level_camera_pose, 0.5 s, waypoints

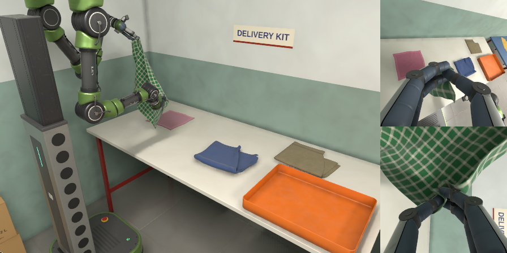R -177 612 1656, 23 25 94, 6 -97 24, 0, tips 0 -5 145, 12 2 147, -12 1 147. L -332 275 1834, 76 64 9, 38 -32 -87, 0, tips 0 6 143, 12 1 146, -12 1 144. Base. Camera 1704, -1 43 90, 100 2 0
R456653664523525594506403524000t500500500i500500500m500500500 L417569708576564509538468413000t500500500i500500500m500500500 B500500500

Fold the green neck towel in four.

R462648653504527596501404527000t500526484i500478487m500479487 L406587713566575499546459421000t500479488i500518489m500516491
